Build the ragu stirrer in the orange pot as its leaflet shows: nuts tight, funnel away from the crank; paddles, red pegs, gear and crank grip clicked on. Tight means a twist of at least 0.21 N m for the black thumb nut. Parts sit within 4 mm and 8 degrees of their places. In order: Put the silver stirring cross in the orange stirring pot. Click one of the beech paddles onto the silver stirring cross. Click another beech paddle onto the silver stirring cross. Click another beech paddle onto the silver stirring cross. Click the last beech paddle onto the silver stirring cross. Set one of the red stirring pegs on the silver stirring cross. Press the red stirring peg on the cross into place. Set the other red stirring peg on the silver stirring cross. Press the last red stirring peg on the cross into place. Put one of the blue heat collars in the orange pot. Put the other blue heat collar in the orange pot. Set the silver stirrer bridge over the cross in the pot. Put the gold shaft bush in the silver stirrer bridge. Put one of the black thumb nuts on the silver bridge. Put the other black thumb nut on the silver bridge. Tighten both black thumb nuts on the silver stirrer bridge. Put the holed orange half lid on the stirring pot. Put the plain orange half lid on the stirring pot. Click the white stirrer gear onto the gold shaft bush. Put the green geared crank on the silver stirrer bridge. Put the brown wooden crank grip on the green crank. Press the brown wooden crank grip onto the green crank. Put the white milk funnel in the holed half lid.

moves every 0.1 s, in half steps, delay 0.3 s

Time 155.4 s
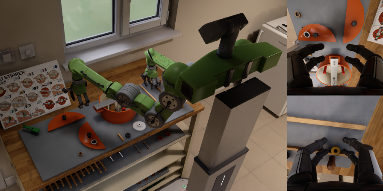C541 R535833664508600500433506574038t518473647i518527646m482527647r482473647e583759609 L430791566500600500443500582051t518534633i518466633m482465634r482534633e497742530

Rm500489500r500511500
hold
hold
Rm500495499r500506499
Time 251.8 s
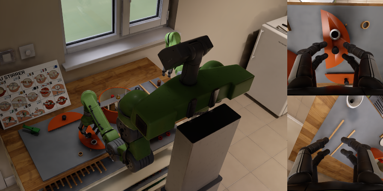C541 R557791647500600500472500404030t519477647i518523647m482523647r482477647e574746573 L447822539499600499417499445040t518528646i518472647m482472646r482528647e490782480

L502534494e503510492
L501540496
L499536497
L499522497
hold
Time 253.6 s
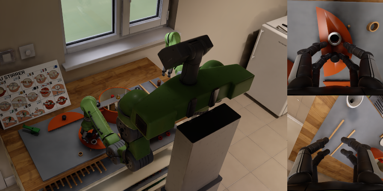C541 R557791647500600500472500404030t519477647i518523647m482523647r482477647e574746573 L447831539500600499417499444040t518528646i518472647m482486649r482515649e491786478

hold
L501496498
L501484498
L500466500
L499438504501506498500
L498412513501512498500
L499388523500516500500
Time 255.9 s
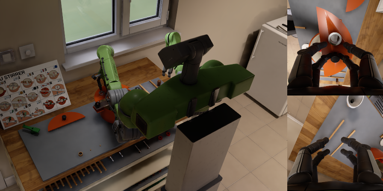C541 R558792647500600500472500404030t519477647i518523647m482523647r482477647e574746573 L464788594500600499439501579040t518528646i518472647m482486649r482515649e486742522

hold
hold
hold
L499498494
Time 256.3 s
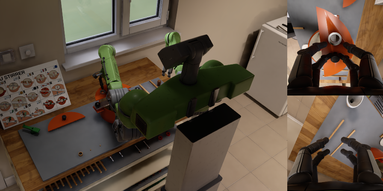C541 R557791647500600500472500404030t519477647i518523647m482523647r482477647e574746573 L465788596500600500443500582040t518528646i518472647m482486649r482515649e487742523

hold
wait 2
B503497500
B512489500
B522479501
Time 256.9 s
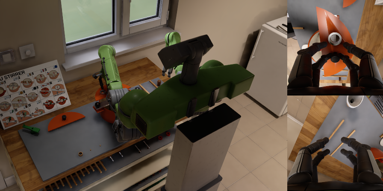C541 R557791647500600500472500404030t519477647i518523647m482523647r482477647e574746573 L465788595500600500443500582040t518528646i518472647m482486649r482515649e487742522

B527473501
B524475500
B514485499
hold
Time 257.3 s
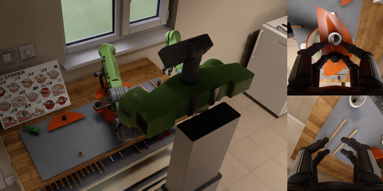C541 R558790651500600501472501404030t519477647i518523647m482523647r482477647e575746580 L466787600500600501443499582040t518528646i518472647m482486649r482515649e487742529

hold
hold
hold
hold
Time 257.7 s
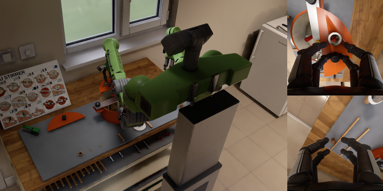C541 R561794666499600499472498404030t519477647i518523647m482523647r482477647e577746589 L469789615500600499443501582040t518528646i518472647m482486649r482515649e490743538

hold
hold
hold
hold
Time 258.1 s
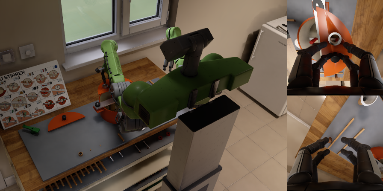C541 R560790661500600500472500404030t519477647i518523647m482523647r482477647e576746588 L468788609500600501443499582040t518528646i518472647m482486649r482515649e489742538

L499496487
R499496494 L499508494
L500524500
L501538503
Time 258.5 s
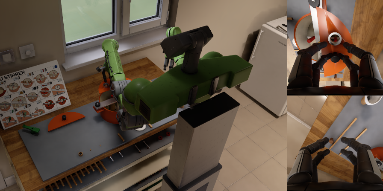C541 R560792663499600500472500404030t519477647i518523647m482523647r482477647e577746588 L468788612500600500443500582040t518528646i518472647m482486649r482515649e490742538

L502544501
L501538496
L500530493
L500514493
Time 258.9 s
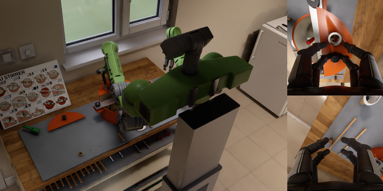C541 R560791663500600500472500404030t519477647i518523647m482523647r482477647e577746589 L468793611500600500443500582040t518528646i518472647m482486649r482515649e489746538

hold
L499496497
hold
hold
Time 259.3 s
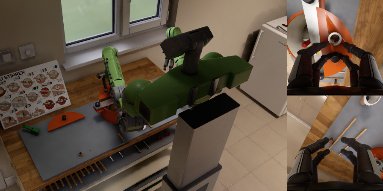C541 R560791663500600500472500404030t519477647i518523647m482523647r482477647e577746589 L468800611500600500443500582040t518528646i518472647m482486649r482515649e490750537

hold
L501496496
L502494497
hold
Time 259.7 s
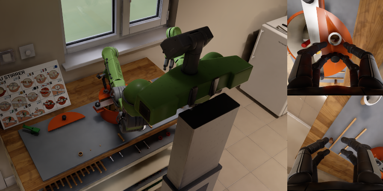C541 R560792663500600500472500404030t519477647i518523647m482523647r482477647e577746589 L468800611500600500443500582040t518528646i518472647m482486649r482515649e490750537

hold
hold
hold
hold
hold
